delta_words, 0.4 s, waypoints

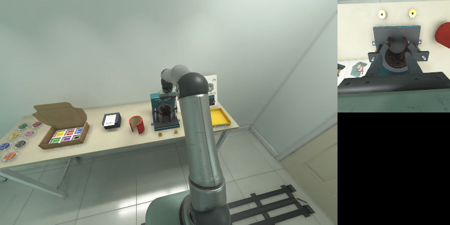R -8 526 645, 0 100 1, -97 0 -26, 53. Base. Head -11 43. Camera 743, 0 68 73, 100 0 0

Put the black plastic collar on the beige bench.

R left 18 down 41 away 23 cw 3 B500500500
